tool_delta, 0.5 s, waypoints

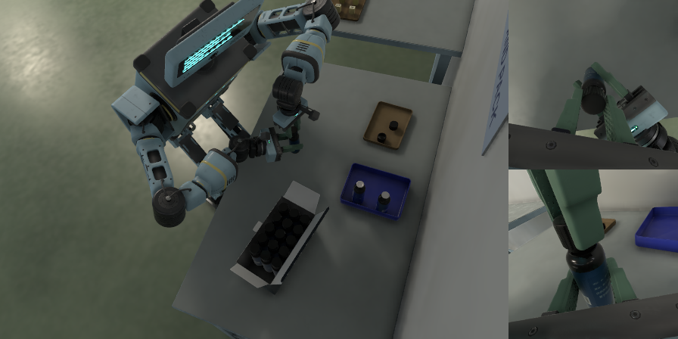R -28 1234 793, 94 26 23, 24 0 -97, 36. L -39 1162 791, 1 100 0, -71 0 -71, 29. Base. Camera 2136, -12 86 49, 99 14 0

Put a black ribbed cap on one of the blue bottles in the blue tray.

R500500500500500500496 L500500503500500500497
